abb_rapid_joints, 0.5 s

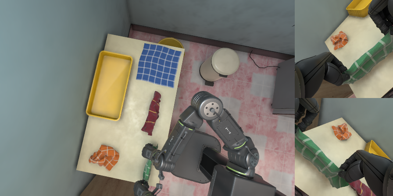R joints 117 35 -114 121 81 -68 82, 450 -80 101, -24 -2 -97, 97 8 -24, 0, tips 13 32 104, 18 41 105, 2 39 105, -11 38 103, -23 40 92. L joints 119 35 -116 122 82 -68 87, 444 81 101, -24 0 -97, -97 2 24, 0, tips 13 -29 104, 17 -39 104, 6 -39 104, -11 -38 102, -24 -40 92. Torso joints 587. Base. Camera 525 -288 995, 2 -7 -100, -97 -26 0
T_ROB_R: MoveAbsJ [116.9,35.3,-114.3,120.7,81.1,-67.5,82.0], vmax, fine, tool0;
T_ROB_R: g_MoveTo 0.0;
T_ROB_R: Set_thumb [13.0,31.6,103.6];
T_ROB_R: Set_index [18.3,41.3,105.3];
T_ROB_R: Set_middle [2.4,38.6,105.2];
T_ROB_R: Set_ring [-10.7,37.7,102.5];
T_ROB_R: Set_little [-23.3,40.3,91.9];
T_ROB_L: MoveAbsJ [118.6,34.5,-115.8,121.9,81.5,-68.0,87.2], vmax, fine, tool0;
T_ROB_L: g_MoveTo 0.0;
T_ROB_L: Set_thumb [13.0,-29.4,103.6];
T_ROB_L: Set_index [17.5,-39.1,104.5];
T_ROB_L: Set_middle [6.1,-38.9,104.4];
T_ROB_L: Set_ring [-10.9,-37.9,102.1];
T_ROB_L: Set_little [-23.6,-40.2,91.9];
Set_torso [587.3];
Set_base [0.0,0.0,0.0];

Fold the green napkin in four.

T_ROB_R: MoveAbsJ [111.4,32.5,-114.9,110.6,84.5,-65.7,74.1], vmax, fine, tool0;
T_ROB_R: Set_thumb [16.3,58.1,90.5];
T_ROB_R: Set_index [15.1,23.6,95.7];
T_ROB_R: Set_middle [4.3,30.6,100.4];
T_ROB_R: Set_ring [-10.7,37.6,102.5];
T_ROB_R: Set_little [-23.1,40.5,91.9];
T_ROB_L: MoveAbsJ [113.0,32.1,-116.5,112.0,84.8,-65.8,79.2], vmax, fine, tool0;
T_ROB_L: g_MoveTo 0.2;
T_ROB_L: Set_thumb [16.6,-56.9,90.5];
T_ROB_L: Set_index [15.6,-23.2,96.2];
T_ROB_L: Set_middle [3.9,-33.1,100.2];
T_ROB_L: Set_ring [-10.9,-38.0,102.2];
T_ROB_L: Set_little [-23.5,-40.1,91.9];
Set_base [0.0,-0.2,0.0];
